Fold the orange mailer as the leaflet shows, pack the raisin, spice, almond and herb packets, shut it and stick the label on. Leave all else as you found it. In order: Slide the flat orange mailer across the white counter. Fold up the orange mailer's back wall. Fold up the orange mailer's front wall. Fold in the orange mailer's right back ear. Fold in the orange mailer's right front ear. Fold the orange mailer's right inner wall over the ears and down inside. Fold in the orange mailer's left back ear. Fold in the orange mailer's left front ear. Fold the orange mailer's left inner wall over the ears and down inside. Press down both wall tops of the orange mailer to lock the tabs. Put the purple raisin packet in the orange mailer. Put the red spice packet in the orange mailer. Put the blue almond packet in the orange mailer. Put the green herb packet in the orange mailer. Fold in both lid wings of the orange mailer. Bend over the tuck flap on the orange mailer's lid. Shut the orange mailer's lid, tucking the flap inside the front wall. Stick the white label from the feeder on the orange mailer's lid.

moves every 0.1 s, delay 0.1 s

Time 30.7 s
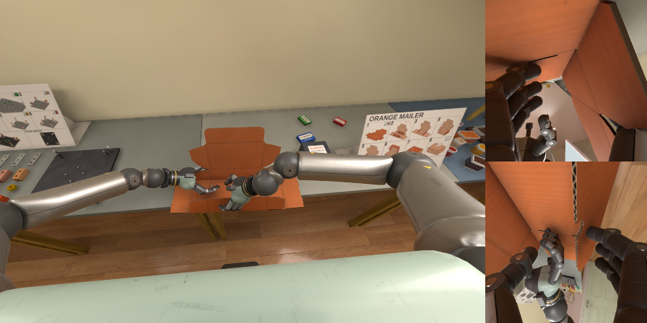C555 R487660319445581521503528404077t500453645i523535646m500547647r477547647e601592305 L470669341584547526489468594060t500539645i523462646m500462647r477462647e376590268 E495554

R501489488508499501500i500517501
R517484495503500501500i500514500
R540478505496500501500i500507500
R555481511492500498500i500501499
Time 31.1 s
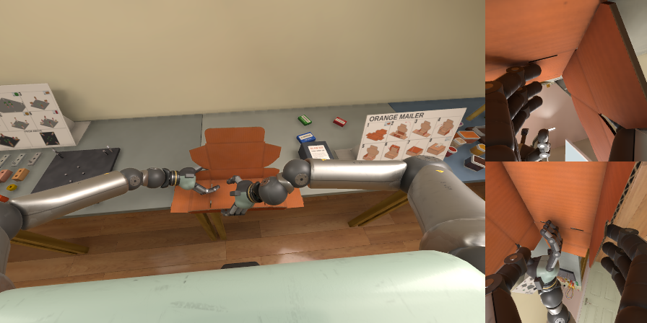C555 R492654316444579526503534406091t500445645i523556647m500554647r477554647e607592302 L471669341585547526489467594060t500539645i523462646m500462647r477462647e377590268 E495554

R559490510491500494500i500498500e534465486 Lt500498499
R560497510491502491500i500497500e529469486
R559502510492503489500e522475487 Lt500499499i500480501
R558506511493504488500e516479489
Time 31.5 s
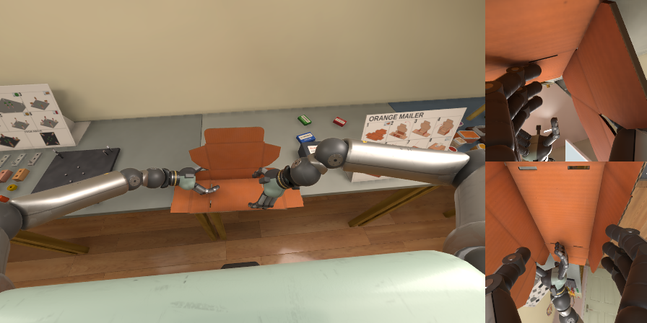C555 R517650321452586517504522402091t500445645i523555647m500554647r477554647e622577295 L470669341584547526489467594060t500539645i523462646m500462647r477462647e376590268 E495554

R556509512493506488500
R548520518492514489500
R538533525493524491500
R522528520495520494500
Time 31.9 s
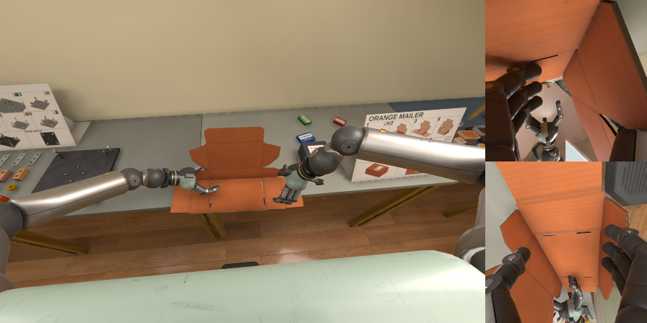C555 R540657328470594514490511401091t500445645i523554647m500554647r477554647e628571291 L470669341584547526489467594060t500540645i523462646m500462647r477462647e376590269 E495554

R508512508498509497500
hold
hold
hold
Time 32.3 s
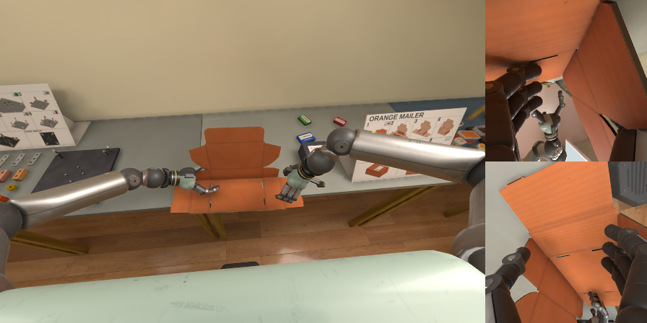C555 R544663332476596515477509403091t500445645i523554647m500554647r477554647e626574292 L470669341584547526489468594060t500540645i523462646m500462647r477462647e376589268 E495554

Lt500498500
R500500501 Li500479501
R500501502 Lt500498501
hold
hold
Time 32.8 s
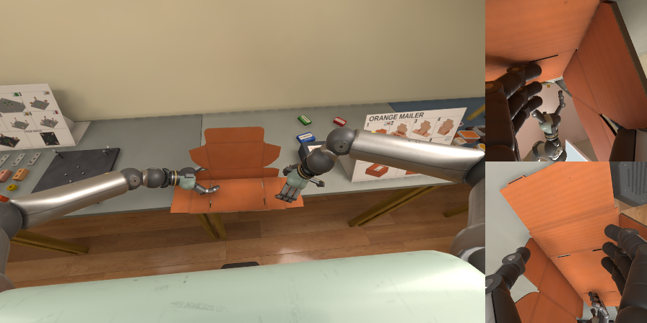C555 R544663332476596515477509403091t500445645i523554647m500554647r477554647e626574293 L470669341584547526489468594060t500540645i523462646m500462647r477462647e376589268 E495554

R500511509500499500500
R500520519500498500500
R496518528501502499500
R490510532501505498500
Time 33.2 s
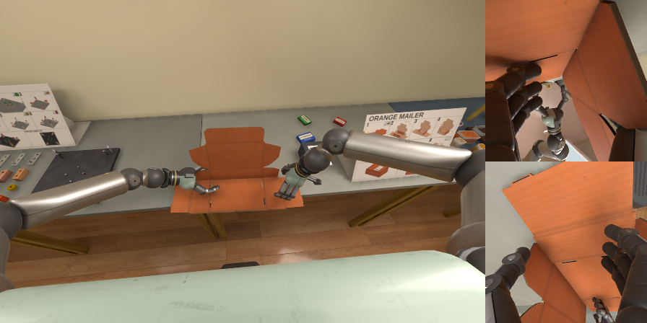C555 R544668338476596515478509403091t500445645i523554647m500554647r477554647e624576294 L470669341584547526489467594060t500540645i523462646m500462647r477462647e376590268 E495554

R485505519499495500500 Lt500498499
R485502501497481502500
R499502484496469502500 Lt500499499
R511502473495461502500
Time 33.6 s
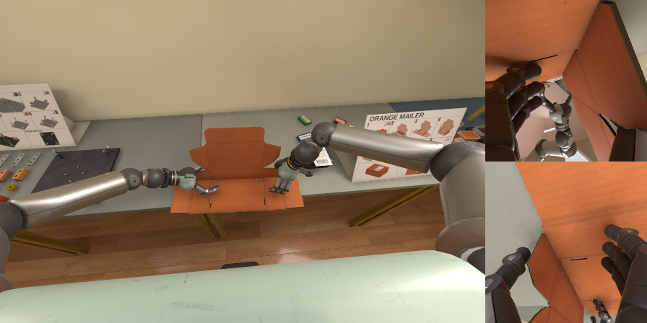C555 R538671343473596508494507400091t500445645i523554647m500554647r477554647e617578300 L470669341585547526489468594060t500539645i523462646m500462647r477462647e376589268 E495554

R511501472493458502500e497490507
R503500478492459502500
R493499486494465501500
R485499492497471500500 Lt500499500
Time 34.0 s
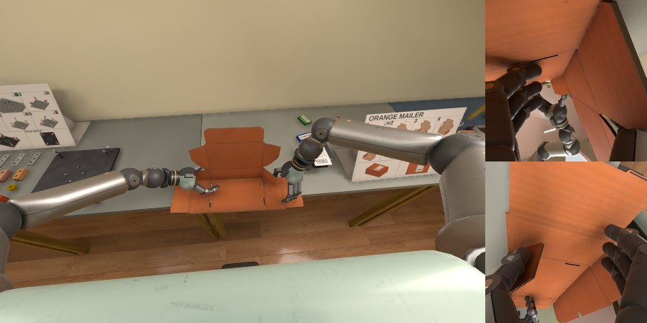C555 R540671332474594480557498418093t500443645i523554647m500554647r477554647e612574305 L470669341584547526490468594060t500540645i523462646m500462647r477462647e375589268 E495554

R481499496499480500500
R481499499500489500500t500502499
R486499500
R495500501500500500500 Li500478501
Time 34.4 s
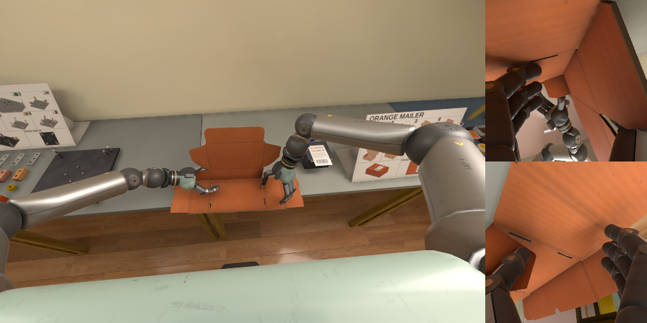C555 R534670330479594474572497431090t500446645i523554647m500554647r477554647e604575311 L470669341584547526490468594060t500540645i523462646m500462647r477462647e376589268 E495554

R512500502500506500500
R528500502501513500500t500498500
R534499501504522500500
R533499498507529499500 Lt500499501
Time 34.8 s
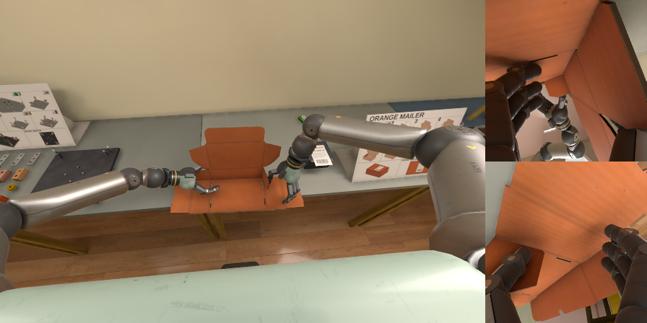C555 R541670331476595478562498422091t500446644i523554647m500554647r477554647e610574308 L470669341585547526490468594060t500540645i523462647m500462647r477462647e376589268 E495554

R531500487507530499500
R527502476506526499500
R518502471506523499500 L500515494
R507501473507521499500 Lt500498500
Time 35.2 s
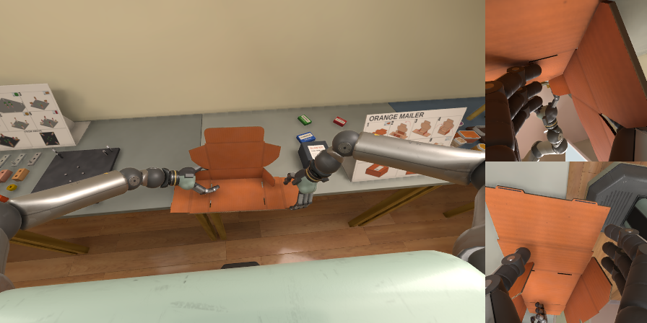C555 R553671325473596499524506403091t500445645i523554647m500554647r477554647e627573291 L470669341584547526489467594061t500540645i523462647m500462647r477462647e375589268 E495554

R490501483505516499500
R477502495501509500500e490507512 Li500478500
R476501504500504500500e484506520 Lt500498499
R482500511
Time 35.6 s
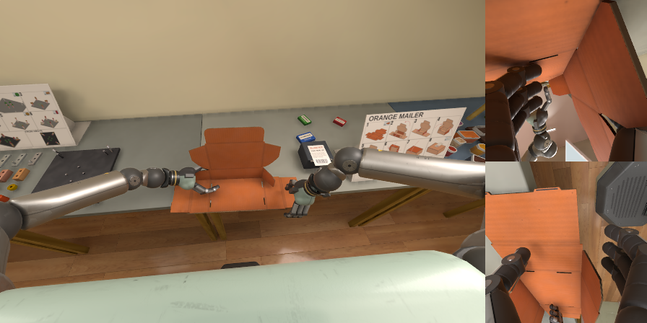C555 R548671319475596510504511401091t500445645i523554647m500554647r477554647e631574286 L470669342584547526489467594061t500540645i523462647m500462647r477462647e376590269 E495554

R492500519499499498500
R499500527498499497500
R496500530496497497500
R488501528495495496500
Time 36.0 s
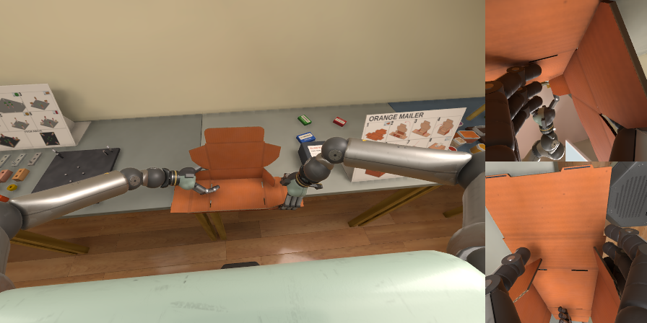C555 R545672328478597508505509401091t500445645i523554647m500554647r477556646e624576294 L470669341584547526489468594060t500540645i523462646m500462647r477462647e376589269 E495554

R474501513496493493500
R463501498497491490500r500497501
R460501494499489492500
R461501496500488497500r500497501
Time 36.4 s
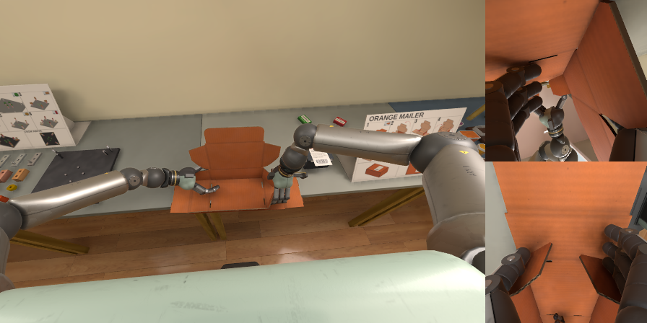C555 R533672332488599500518502402091t500445645i523554647m500554647r477555647e609578307 L470669341584547526490468594060t500540645i523462646m500462647r477462647e376589268 E495554

R465503496500492499500r500498500
R468504497
R472504497
R478503498t500499501
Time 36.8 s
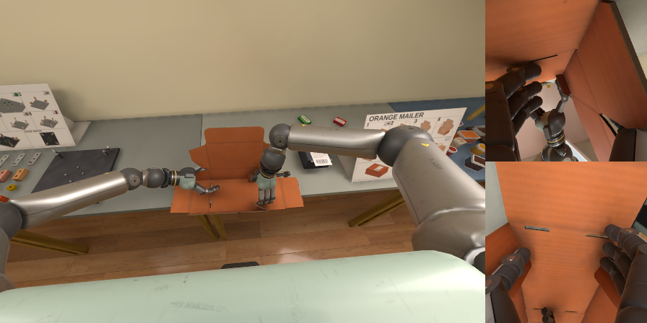C555 R519673331490600499527502404091t500445645i523554647m500554647r477552647e594580314 L470669341584547526490468594060t500540645i523462646m500462647r477462647e376589268 E495554

R486501498r500501500 Lt500498500
R492500499r500502500
Rt500499500
R501500500r500503500
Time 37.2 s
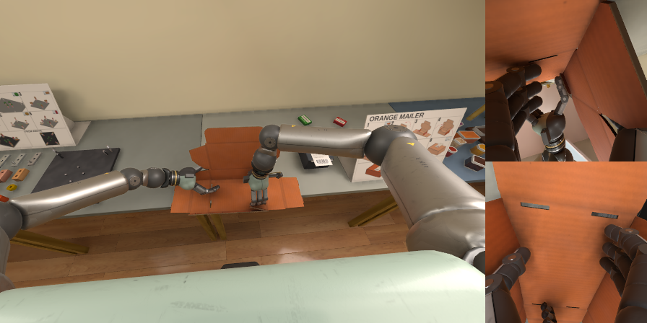C555 R513674331490600499527502404092t500444645i523554647m500554647r477552647e588582316 L470669341584547526490468594060t500540645i523462646m500462647r477462647e376589268 E495554

R512499500
R524496501500501501500r500503499e521493494
R535493502500506501500e531490490 Lt500499501
R543491501500511500500t500499499
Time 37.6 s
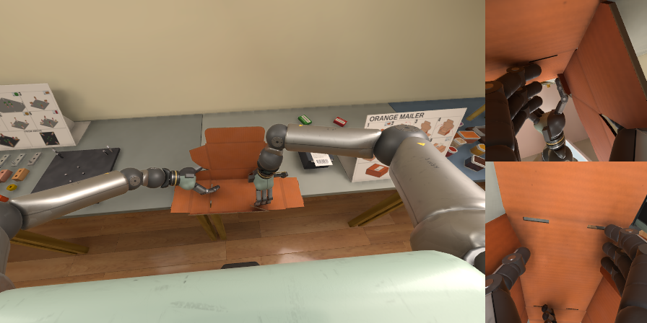C555 R520673331490599500525502403092t500444645i523554647m500554647r477554647e593581315 L471669341585547526490468594060t500540645i523462646m500462647r477462647e376589268 E495554

R548488497500513500500
R550486493500512502500 Lt500498500
R546488489500507511500t500501500r500499500
R540492485501502520500
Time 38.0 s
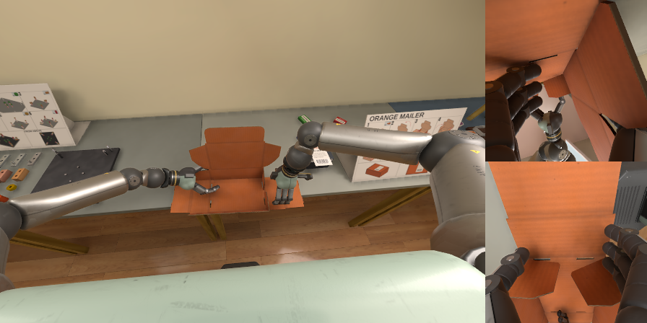C555 R540667329486599502507503400092t500444645i523554647m500554647r477555646e611576306 L470669341584547526489468594061t500540645i523462646m500462647r477462647e376589268 E495554

R538493484502499524500
R526494490502498518500
R510497497502499508500
hold
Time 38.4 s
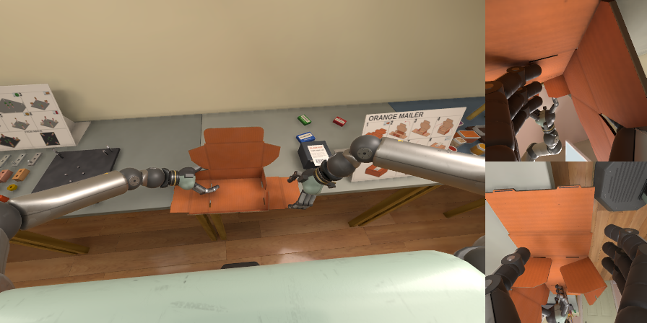C555 R552664325460591504506507400092t500444645i523554647m500554647r477554646e634570282 L469669342584547526489467594060t500540645i523462646m500462647r477462647e375589269 E495554

Lt500498499
hold
hold
hold
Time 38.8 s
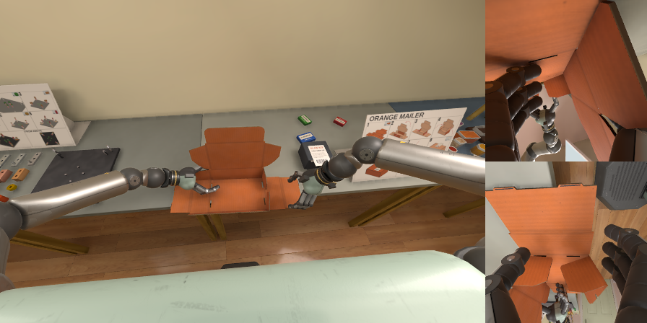C555 R552664325459591504506507400092t500444645i523554647m500554647r477554646e636570280 L470669341584547526489467594060t500539645i523462646m500462647r477462647e376589268 E495554

R501500498
hold
hold
R513507490501499506500r500498500
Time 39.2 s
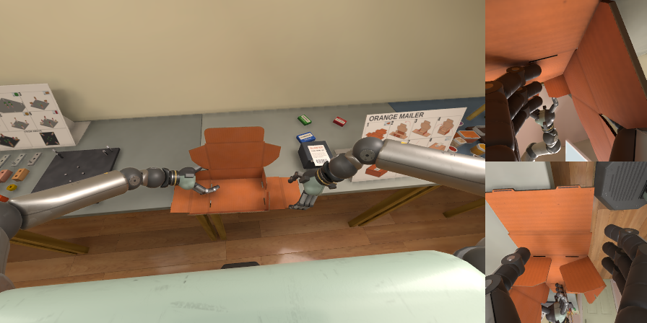C555 R552664324459591504506507400092t500444645i523554647m500554647r477554646e636570280 L470669341584547526490468594060t500539645i523462646m500462647r477462647e376589268 E495554

R527514480502499511500t500504500i500496500m500496500r500494501
R534515476504499512500t500505500 Lt500499500
R532514477504498512500i500495500m500495500r500496500
R531515478504498513500t500503500r500498500
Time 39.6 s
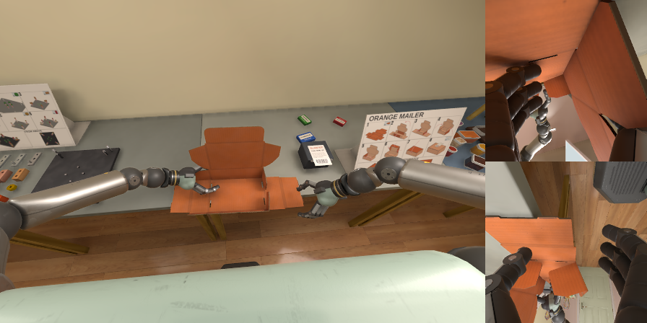C555 R563669316446584506507512401085t500448645i523551647m500551647r477550647e642567267 L470669342584547526490467594060t500539645i523462646m500462647r477462647e375589269 E495554

R528517479504499513500t500498500i500500499m500500499r500500499
R518525484504499513500t500505500i500497500m500497500r500496500
R506532491504498512500t500500501i500499500m500499500r500499500
R498529496502498509500t500503500i500498500m500498500r500499500
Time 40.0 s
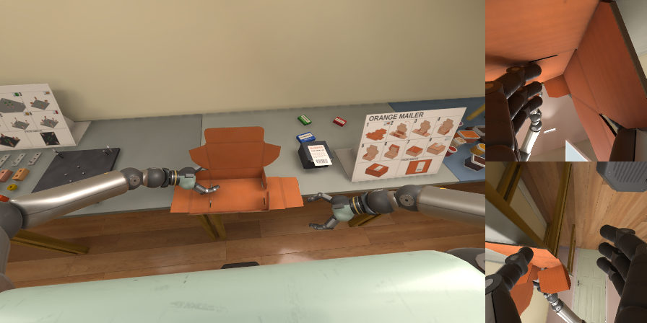C555 R572678309430571509506519402081t500450645i523548646m500548646r477547646e644565259 L470669342584547526489467594060t500540645i523462646m500462647r477462647e376589269 E495554

R492522498501499506500t500501500i500501500m500501500r500501500
R482511499500500503500t500501500i500501500 Lt500499501
R476501498500500500500m500501500
R481488499502500498500
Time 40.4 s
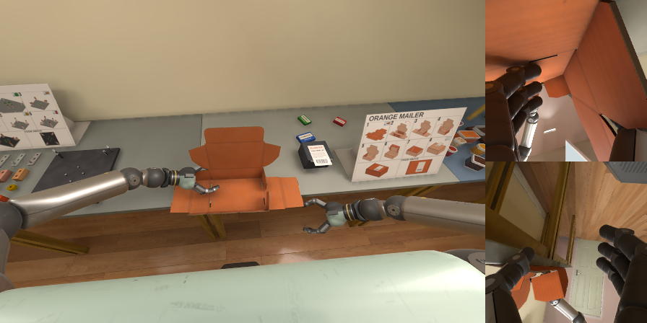C555 R567686308425565509506520402080t500450645i523548646m500548646r477547646e641573263 L470669341584547526490468594060t500540645i523462646m500462647r477462647e375589269 E495554

R491477500504501496500
R493467502507501496500
R489461503509501496500
R481458501511501496500 L500518494
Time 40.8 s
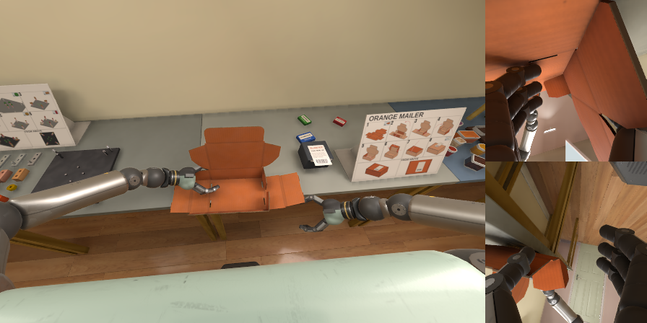C555 R562675308428568515506528404080t500451645i523548646m500548646r477547646e644568260 L470669342584547526489467594061t500540646i523462646m500462647r477462647e376589269 E495554

R473458499513502496500t500499499 L500521494t500498499
R465463499514502497500
R458470501514502497500 L499521494i500478501
R455482500516507497500 L499521495
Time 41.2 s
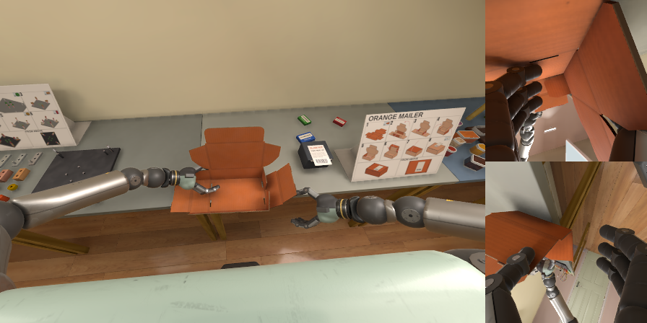C555 R549658309433567531506546411080t500451645i523548646m500548646r477547646e646560255 L470669342585547526490468594061t500540645i523463646m500462647r477462647e376590270 E495554

R455493498518512497500t500499500e490536520
R462500497515516497500e484552522 Li500477502
R469503497510519497500e476568513
R477506501505517498500e474566503 Li500476502
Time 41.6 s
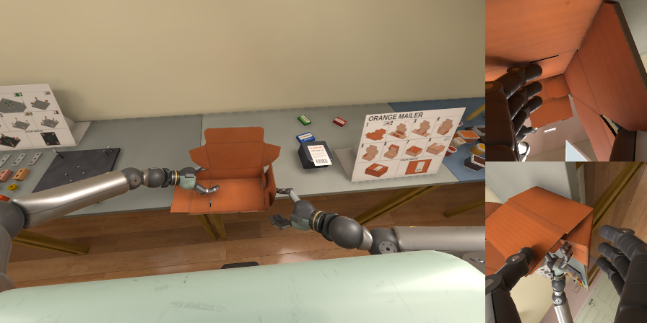C555 R532654308444560558492565425081t500450644i523548646m500548646r477547646e642575262 L470670342585547525490468594061t500540645i523463646m500462647r477462647e376590270 E495554

R483504514501509498500t500500501e481540505
R485500523498500499500
R484498522495492500500t500501501 Lt500497500i500475501
R485499518493487500500m500499500
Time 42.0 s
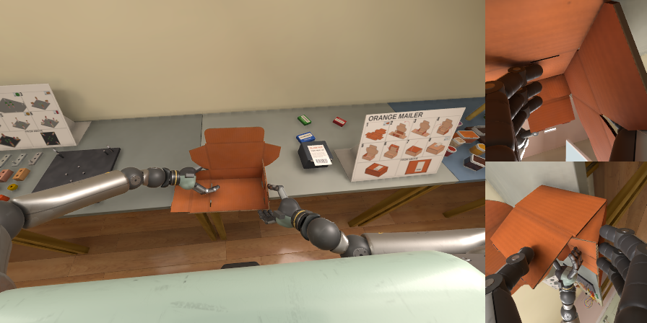C555 R524655314450561562487566426082t500449645i523549646m500549646r477547646e634592265 L470669342585547525490468594061t500540645i523463646m500462647r477462647e376590270 E495554

R488501513492484499500t500501500i500499500 Li500474501
R488503510488486496500i500497500
R485505509484494494500
R483506510481501491500i500495501e471498552
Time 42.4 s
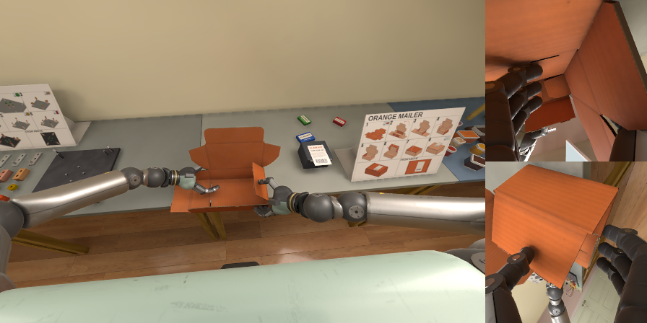C555 R518655318443570543504554416080t500451645i523551646m500548646r477547646e634583275 L470669342584547525490468594061t500540645i523463646m500462647r477462647e376590270 E495554

R484508511478504488500i500494501e459496564 Li500473500
R488509511478505485500e449494565
R492511510478504482500
R496514508480504480500i500495500
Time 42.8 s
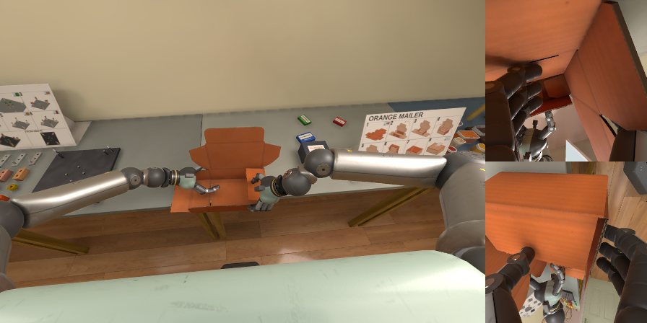C555 R513659320460589521506526404080t500451645i523549647m500548646r477547646e618582298 L470669342585547525490468594060t500540645i523463646m500462647r477462647e376590270 E495554

R500516505484503480500i500495500
R504518503489502481500e449489532 Li500473500
R507519501494502481500e454485527
R510517501497501483500e459484521
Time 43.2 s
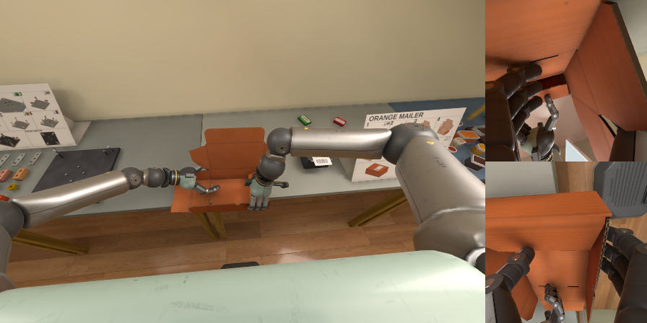C555 R514665322488599505507505400080t500450645i523547647m500548646r477548646e595579315 L471669342585547525490468594060t500539645i523463646m500462647r477462647e377590270 E495554

R511515501499500486500e466486515
R509510501500501490500i500498500e476490510
R506505501499501495500 Lt500499500
R503502501
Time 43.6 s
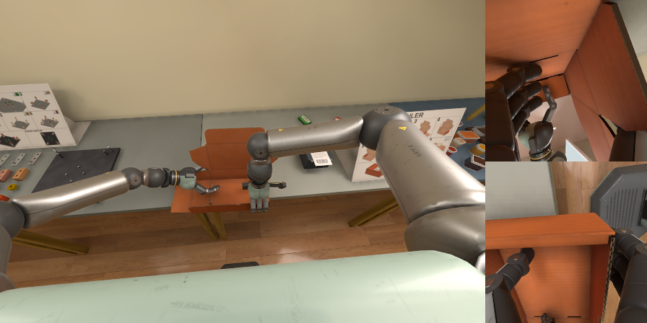C555 R518670322506600504506504400080t500450645i523547647m500548646r477548646e581573322 L471669342585547525490468594059t500539645i523463646m500462647r477462647e377590269 E495554

Ri500499500
hold
R504502496500494500500t500503500m500496500r500497500e501494501
R510503486502484499500t500505500i500499500m500495500r500495500e504494500
